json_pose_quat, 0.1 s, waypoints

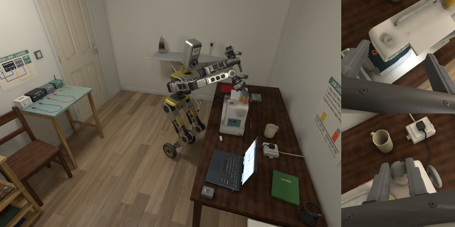R 670 -38 367, 67 16 -72, 23 -97 1, 24. L 451 189 427, 62 -19 -77, -29 -96 0, 84. Base. Camera 1174 -1342 1090, -59 57 -57, 71 71 -3
{"right": {"position": [0.670, -0.038, 0.367], "rotation": [0.042, -0.921, -0.110, -0.371], "gripper": 0.024}, "left": {"position": [0.451, 0.189, 0.427], "rotation": [0.051, 0.929, -0.137, 0.339], "gripper": 0.084}, "base": [0.000, 0.000, 0.000]}

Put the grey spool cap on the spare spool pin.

{"right": {"gripper": 0.000}, "left": {"position": [0.451, 0.190, 0.428], "rotation": [0.051, 0.930, -0.137, 0.337]}, "base": [0.000, 0.000, 0.001]}
